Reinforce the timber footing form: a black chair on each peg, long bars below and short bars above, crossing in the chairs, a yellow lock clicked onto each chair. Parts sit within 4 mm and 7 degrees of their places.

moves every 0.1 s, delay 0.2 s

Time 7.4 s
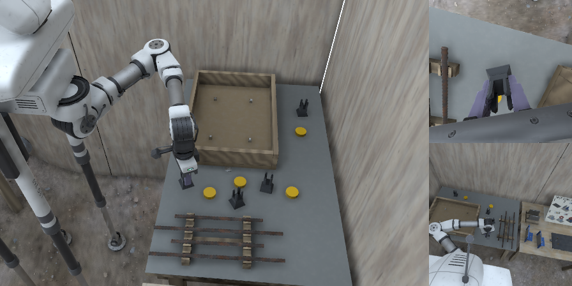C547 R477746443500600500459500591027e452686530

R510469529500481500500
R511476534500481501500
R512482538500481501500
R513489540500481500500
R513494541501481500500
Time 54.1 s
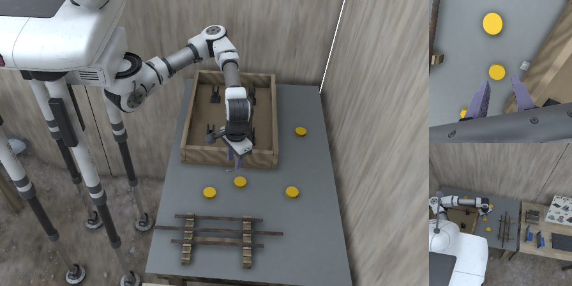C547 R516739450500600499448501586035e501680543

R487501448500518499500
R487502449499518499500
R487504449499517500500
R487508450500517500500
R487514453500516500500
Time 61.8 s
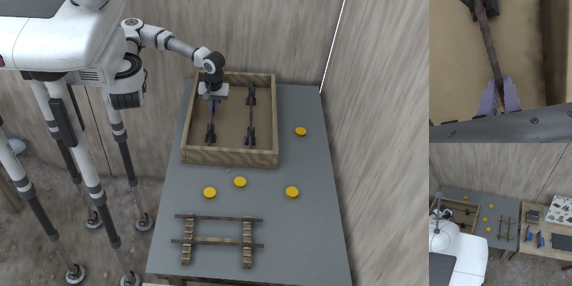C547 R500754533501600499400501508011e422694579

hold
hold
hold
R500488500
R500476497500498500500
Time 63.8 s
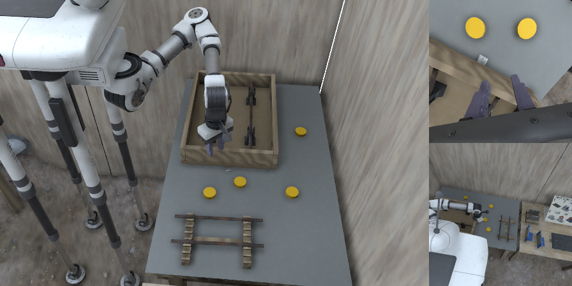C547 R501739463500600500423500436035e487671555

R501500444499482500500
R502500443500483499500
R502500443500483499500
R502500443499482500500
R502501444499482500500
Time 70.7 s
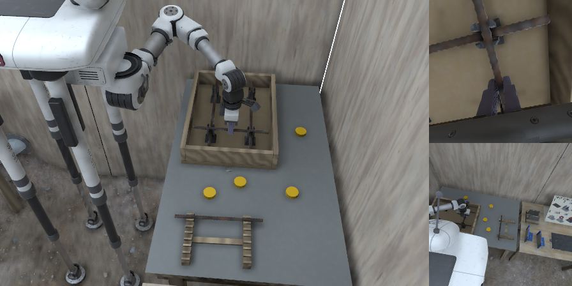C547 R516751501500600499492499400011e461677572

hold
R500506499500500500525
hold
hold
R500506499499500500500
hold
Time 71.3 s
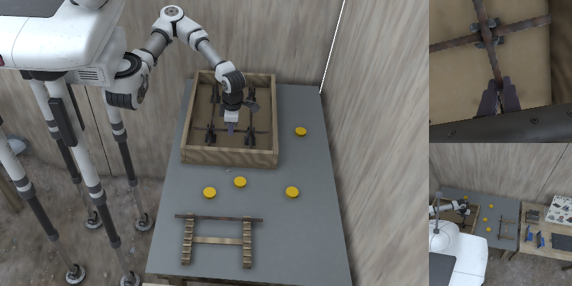C547 R516751501500600500492500400011e462678572

hold
R499499500
hold
hold
hold
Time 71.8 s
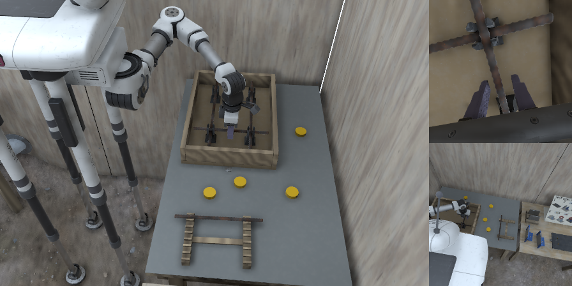C547 R516753501500600499492499400036e462679572

R500489500e498498500
R500479497
R498474484
R496476468
R494483455
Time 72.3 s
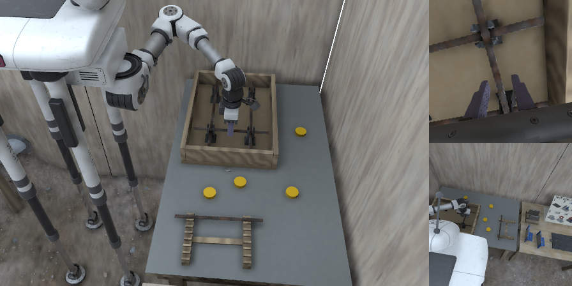C547 R516747500500600499492499400036e461677572

R494490449
R494494447
R493497447500499500500
R493499447
R493500447
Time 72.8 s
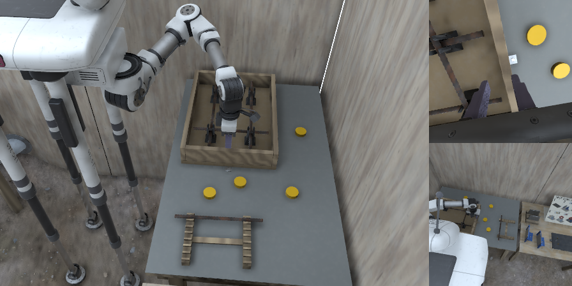C547 R513740475500600499492500400036e479671561

R493500447e539498459
R493500447e537500455
R493501447e533499453
R493502447e529499450
R494504447499499499500e525500448
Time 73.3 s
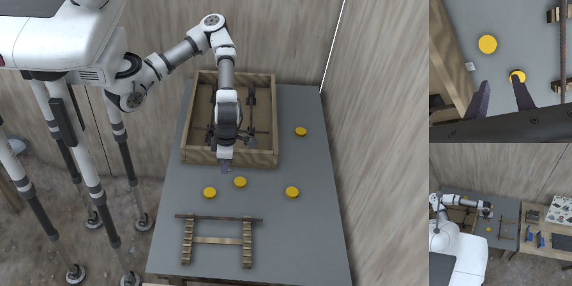C547 R508740446500600500493500400036e500668539

R494507447e522504447
R494513451
R494518457
R496520471
R498519485
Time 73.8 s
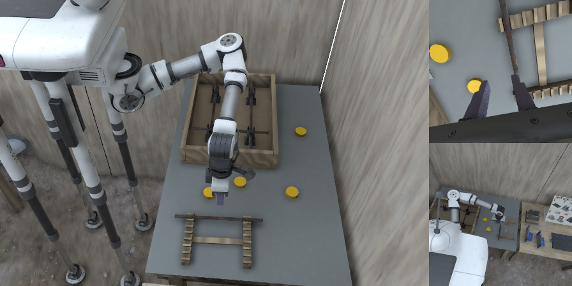C547 R505744419501600499493499400036e513669511

R500512495
hold
hold
hold
R499508500
R499516500500499500500
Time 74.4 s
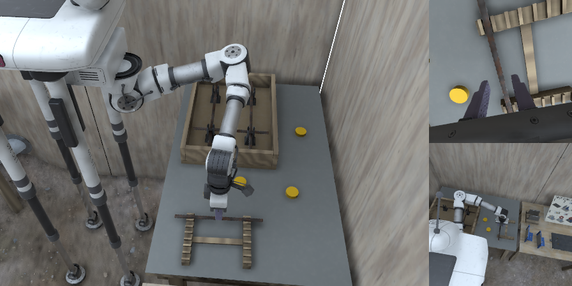C547 R504751413501600499493499400036e516673501

R499520500
R499519500
R499517501
R500513500
hold
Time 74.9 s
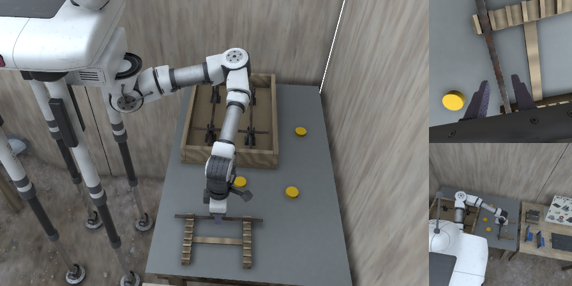C547 R503758413501600499494499400036e517677500

R500502500
hold
R500500500500500500464
hold
hold
hold
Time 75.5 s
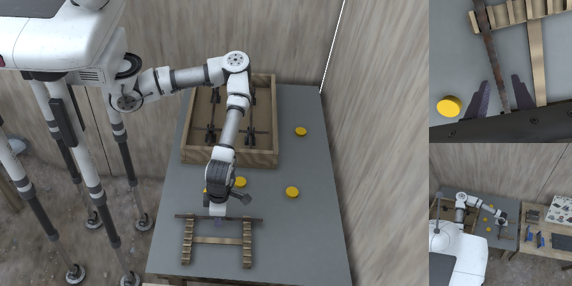C547 R503762413501600499494499400036e518678500

hold
hold
hold
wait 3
R500489500
R500477502
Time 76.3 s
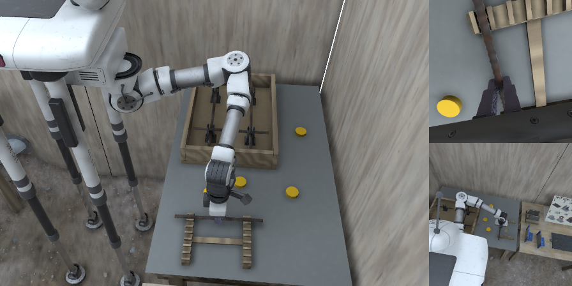C547 R503762413501600499494499400011e518678500

R501465510
R502460520
R504464533
R505474543
R506484550
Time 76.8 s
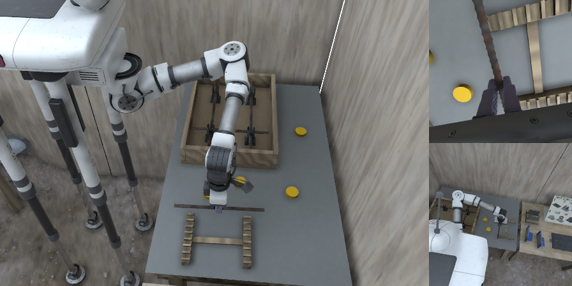C547 R504749417501600499494499400011e515671506

R506490553e477500553
R506494554501501501500e474503553
R506498554
R506499553
R506499553
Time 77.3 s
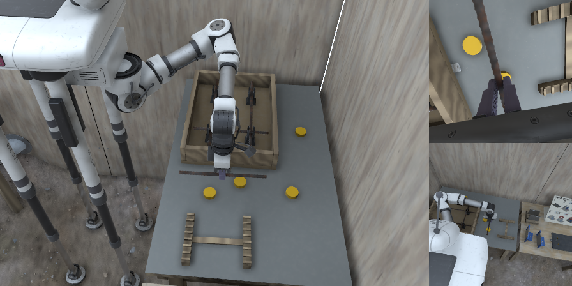C547 R507740443501600499494499400011e504668533

R506499554
R506500554500500500500
R506500554
R506499554
R506499554
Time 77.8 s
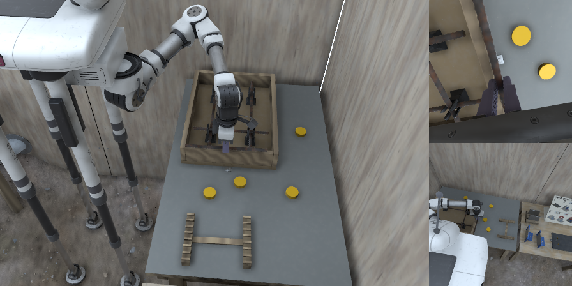C547 R511740472500600499493499400011e483669558

R506500553
R506500553e458510519
R506499554
R506499554
R506499553500501500500
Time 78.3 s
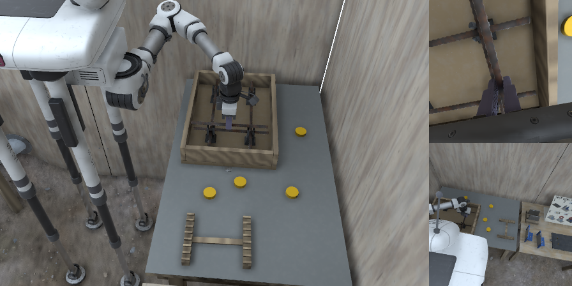C547 R514740501501600499493499400011e458673572

R506499553
R506499554
R506500554
R506500553
R506499551
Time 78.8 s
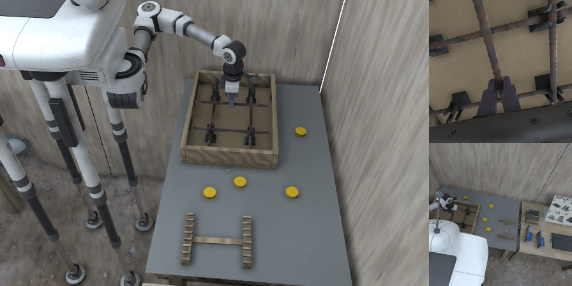C547 R518740530501600499492499400011e440677577

R506499548
R505499539
R503499527
R501499513
R500499504
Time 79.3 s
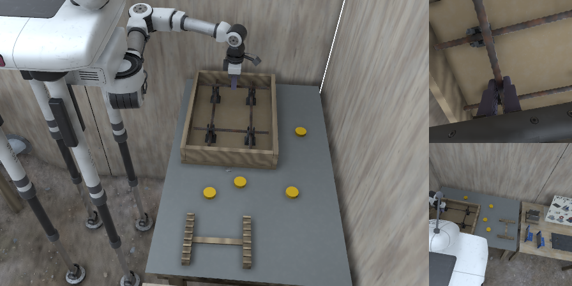C547 R521740556501600499492499400011e433679578

hold
hold
R500508500
R500517500
R500520500500501500500
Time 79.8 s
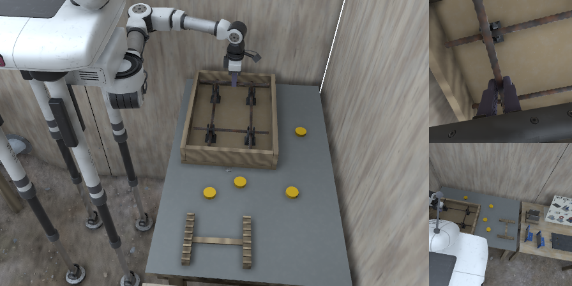C547 R521740559501600499492499400011e432679578

R499518500
R499516500
R500515500
R500509500
hold
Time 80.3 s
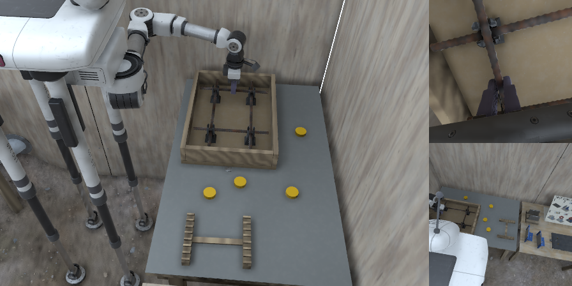C547 R521751559501600499491499400011e432683579

hold
R500505500500500501525
hold
hold
hold
hold
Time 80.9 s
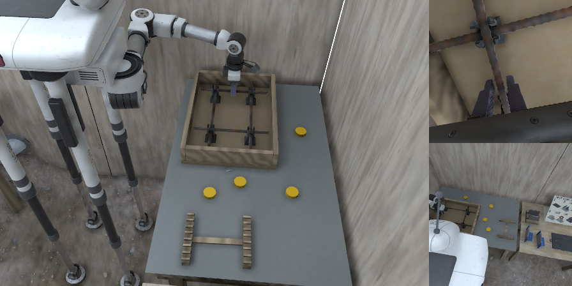C547 R521752559500600499491499400028e433684579

hold
hold
hold
R500488500
R503477498500501500500e502492499
R515473490500505500500
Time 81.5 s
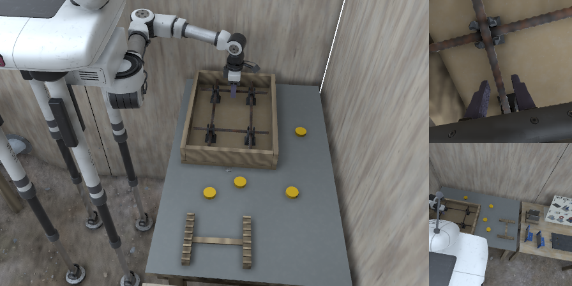C547 R521752559500600499491499400036e433684579

R530476480500509500504
R541483474500512500500
R545490470500514500510
R546495469500515499500
R547498469500515499506
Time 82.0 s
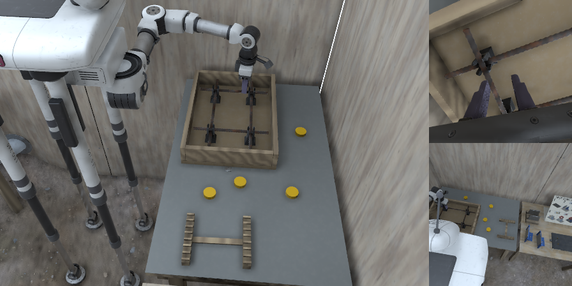C547 R534740550500600499477499403043e445680577

R547500469500515500500
R547500469500515500505
R546501470500515499500
R546503470500515499506
R546507470500515499500
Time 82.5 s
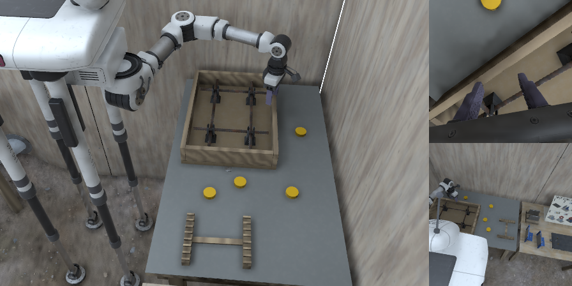C547 R559739533500600499451499413057e472680568

R545512470500514499505
R540520473500514499500
R534527478501513499500
R522529487501510499500
R511525494500507500500
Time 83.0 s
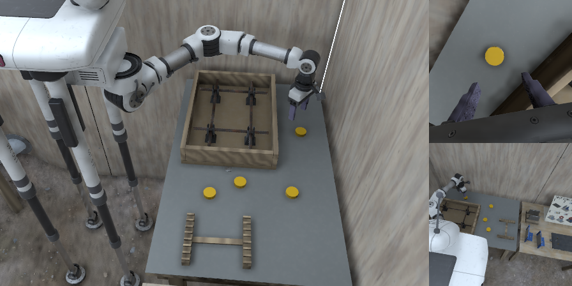C547 R582746518500600499430499429068e495685551

R503515500500504500500
hold
R500500500500500499500
hold
R500501501
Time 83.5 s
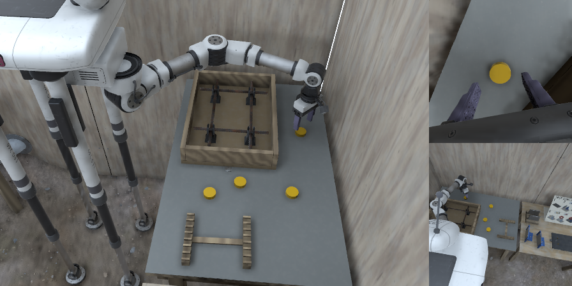C547 R586754515500600499423500436068e501690544

R500508501
R500516501
R500521500
R500522500
R500518500
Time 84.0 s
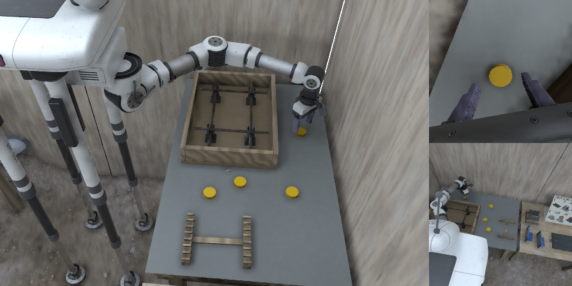C547 R586759515500600499424500435068e501692545

R500513500
R500507500
hold
hold
R500500500500500500460
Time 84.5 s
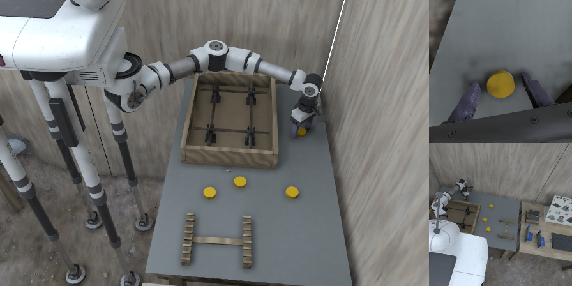C547 R586766515500600499424500435068e501696544

R500500500500500500460
R500500500500500500460
hold
R500500500500500500460
R500500500500500500460
R500500500500500500490
R500500500500500500490
R500500500500500500490
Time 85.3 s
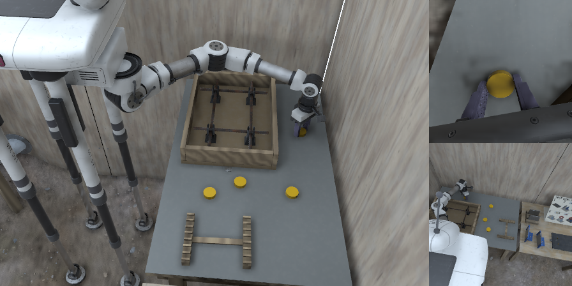C547 R586766515500600499424500435041e501696544

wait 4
R500488500
R499475501
R496460504
R491453508
R484451514
R477455520
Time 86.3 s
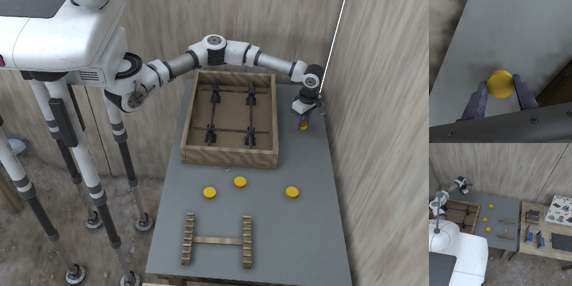C547 R585754517501600499424500435041e500691546

R469464527
R463474533e465488530
R460485536e461496531
R458493537e457498530
R457498538
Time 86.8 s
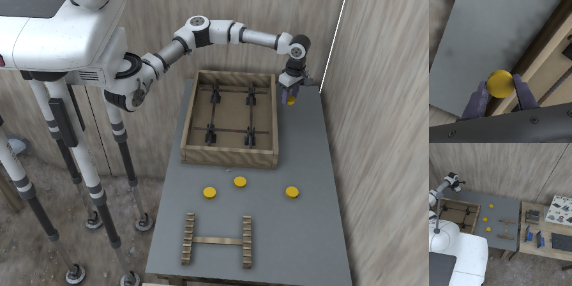C547 R570734530501600499424501435041e486680558

R457500538
R458500537
R461500535
R469501528
R478501519
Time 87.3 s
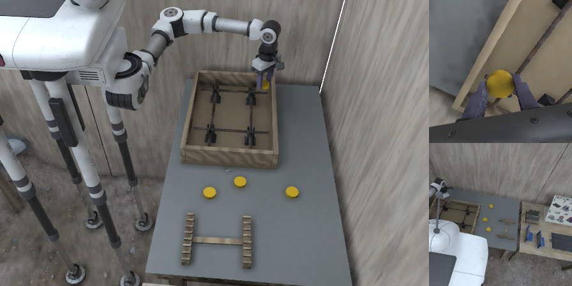C547 R548733550501600499424500435041e462679572

R489500510
hold
R500500501
hold
R500502500
R500510500
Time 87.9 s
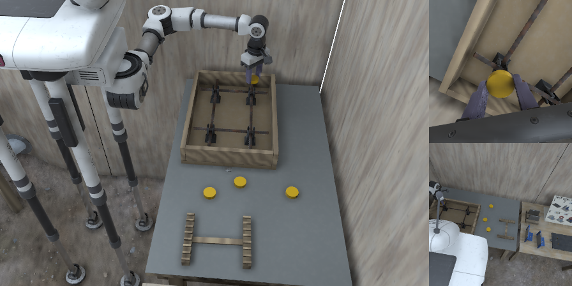C547 R540733557501600499424500436041e451679576

R500519500
R500523501
R500522500
R500518500
R500514500
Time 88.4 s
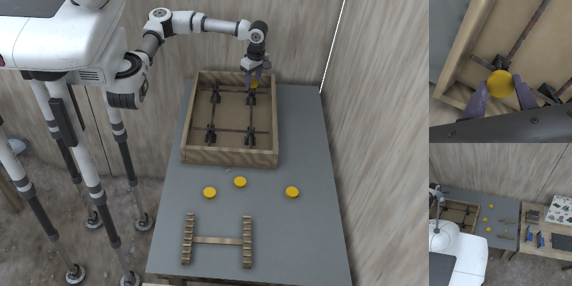C547 R540740558500600499424500435041e451683576

R500511500
R500510500
R500511500
R500514500
R500517500
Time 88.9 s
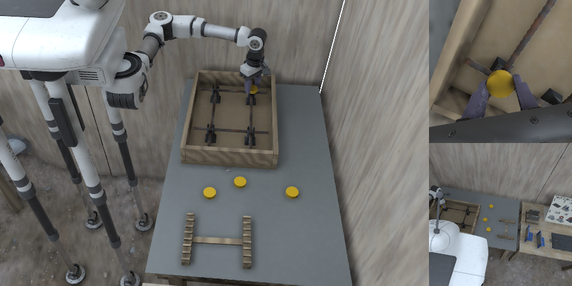C547 R540746557501600499424500435041e451686577

R500519501
R500520501
hold
hold
hold
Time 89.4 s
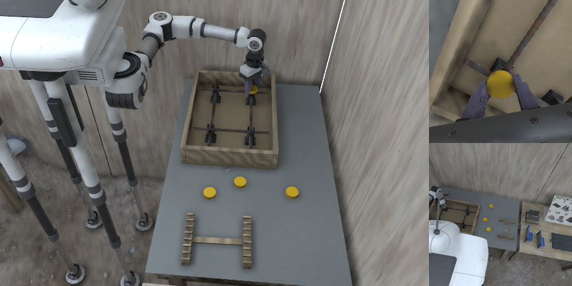C547 R540747557502600500424501435042e451686577

R500510500
R500504500
R500501500
R500498501
R500497501
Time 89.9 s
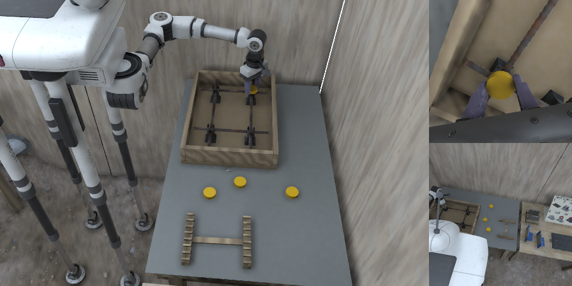C547 R540747557501600499424500435041e451686577

hold
hold
R500498500
hold
R500500500
R500502500500500500527
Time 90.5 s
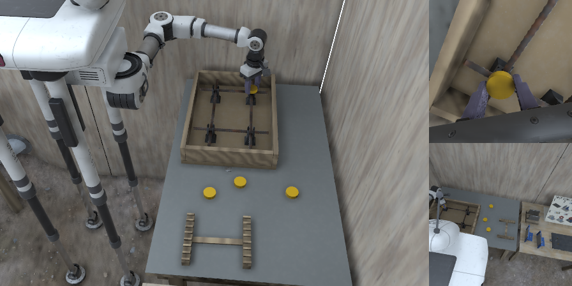C547 R540747557501600499424500435041e451686577

hold
hold
R500501500
hold
hold
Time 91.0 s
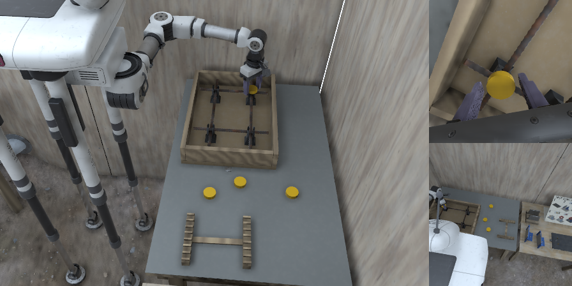C547 R540747558501600499424500435065e451686577

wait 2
R500490500
R501480497
R504478482
R508483465
R512489454
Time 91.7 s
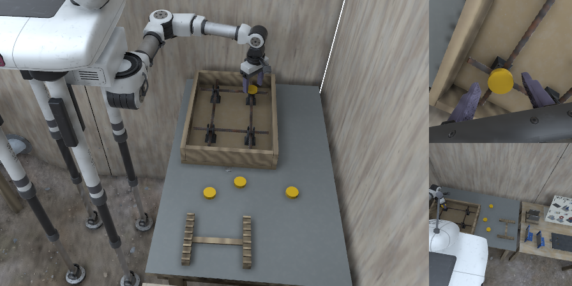C547 R540742556501600499424500435068e451684576

R513494450
R513497448
R512498449
R512499449
R513500449
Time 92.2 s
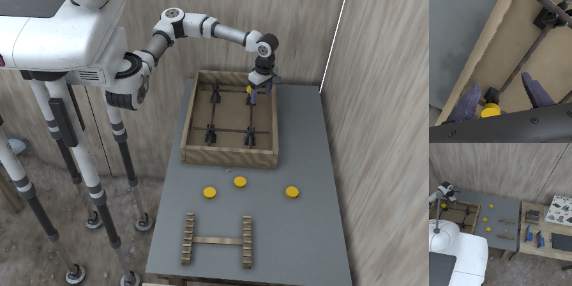C547 R546737531500600499424500435068e463680572

R513501448
R513501448e534503479
R512500448
R512500449
R513500449
